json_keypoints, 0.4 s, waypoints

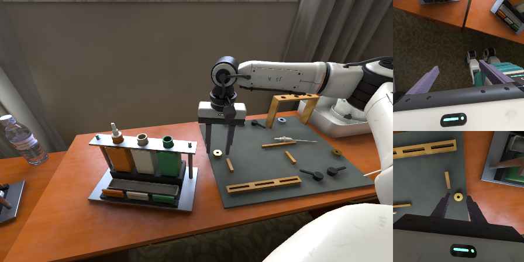R 446 -340 37, 0 0 -100, 64 77 0, 52. L 280 301 366, 0 0 -100, 0 -100 0, 128. Base. Head -34 37. Camera 142 -49 432, 66 -44 -61, -56 -83 0
{"right": {"points": [446.1, -339.3, 157.3, 423.2, -367.4, 37.5, 468.7, -312.3, 37.2]}, "left": {"points": [280.3, 301.2, 486.4, 280.6, 227.0, 366.5, 280.3, 375.0, 366.2]}, "base": [0.0, 0.0, 0.000], "head": [-0.593, 0.652]}

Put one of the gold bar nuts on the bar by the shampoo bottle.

{"right": {"points": [445.9, -339.4, 141.7, 435.9, -352.0, 21.7, 456.0, -327.8, 21.6]}, "left": {"points": [280.3, 301.3, 486.4, 280.6, 227.0, 366.5, 280.3, 375.0, 366.2]}, "head": [-0.592, 0.652]}
